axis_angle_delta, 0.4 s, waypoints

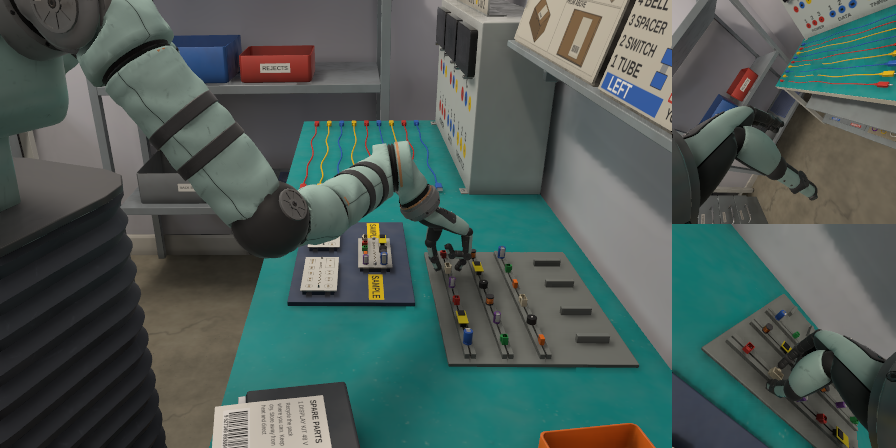R 387 -572 27, 0 0 -100, 36 -93 0, 11, tips 13 22 104, 13 56 105, 5 37 63. L 554 82 255, 0 0 -100, -100 0 0, 81, tips 13 10 103, 18 -89 104, 3 -89 105. Base. Camera -493 -743 511, 84 35 -42, 38 -92 -2

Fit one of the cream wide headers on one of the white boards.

right position: 0.0 0.0 0.0; rotation: -0.26 0.01 -0.97 0.6; gripper: 0.5; thumb: 0.0 0.4 0.0; index: 0.1 -0.5 0.0; middle: 0.0 0.0 0.0
left position: 0.1 0.0 0.0; rotation: -0.72 -0.69 -0.04 0.1
base: 0.0 0.0 0.0
